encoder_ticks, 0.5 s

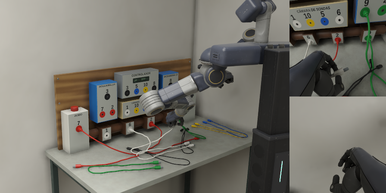R joints -4 112 -128 88 81 -115 161, 496 -146 298, 33 -44 -84, 14 -85 50, 13, tips 17 27 106, 17 67 107, 6 43 74, -10 40 66, -21 39 59. L joints 75 63 -125 118 6 -60 122, 433 201 97, 25 -40 -88, -79 -61 5, 1, tips 18 -35 105, 18 -59 107, 7 -45 63, -10 -42 56, -22 -42 51. Torso joints 644. Base. Camera -1238 1054 769, 90 -35 -26, -36 -93 1
2000,3317,596,3049,2969,734,3885,13,17,27,106,17,67,107,6,43,74,-10,40,66,-21,39,59,2902,2770,620,3394,2111,1361,3434,1,18,-35,105,18,-59,107,7,-45,63,-10,-42,56,-22,-42,51,644,0,0,2048

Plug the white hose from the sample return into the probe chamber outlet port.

1999,3316,595,3048,2968,735,3885,13,17,27,106,17,67,107,6,44,75,-10,40,66,-21,39,59,2888,2733,666,3492,2149,1128,3484,0,21,-59,89,25,-33,88,7,-44,63,-10,-42,57,-22,-42,51,645,0,0,2048
